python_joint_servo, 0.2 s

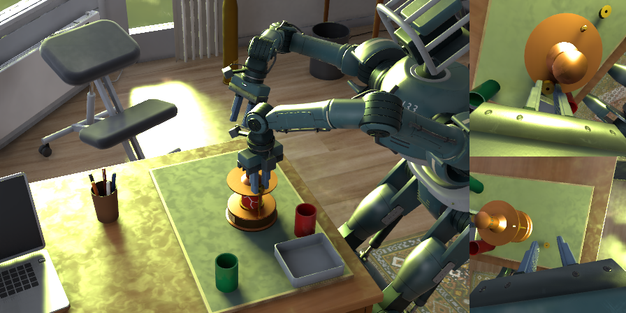R joints 91 56 -70 113 -94 90 35, 476 -210 955, 36 15 -92, 38 -93 -1, 36. L joints 125 2 -131 76 -43 68 157, 501 11 895, 0 0 -100, -96 -27 0, 23. Torso joints 261. Base. Camera 1007 1242 1973, -27 -76 -59, -94 34 0
right.servo_j([1.585, 0.971, -1.214, 1.976, -1.641, 1.577, 0.606])
right.gripper.move(0.036)
left.servo_j([2.176, 0.031, -2.288, 1.327, -0.751, 1.189, 2.743])
left.gripper.move(0.023)
torso.move(0.261)
base.move(0.000, 0.000, 0.000)

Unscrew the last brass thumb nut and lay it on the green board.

left.servo_j([2.174, 0.030, -2.285, 1.325, -0.754, 1.191, 2.731])
left.gripper.move(0.017)
